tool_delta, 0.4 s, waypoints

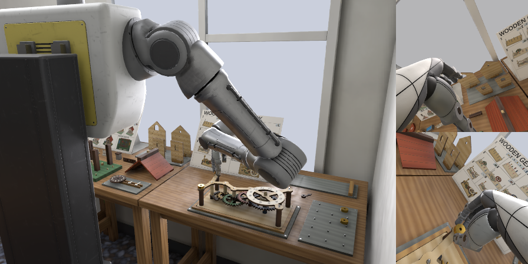R 68 511 1145, -1 100 -1, -6 1 100, 16, tips 16 34 134, 26 66 135, 6 67 135, -12 47 60. L -285 236 1385, 0 100 0, -33 0 -94, 104, tips 9 10 133, 25 -112 135, 6 -113 135, -11 -113 131. Base. Camera 607, -1 29 96, 100 2 0

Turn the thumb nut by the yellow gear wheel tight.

R501501500498499613486t501517494i499491497m500491496r500500500 L498500501 B500500500
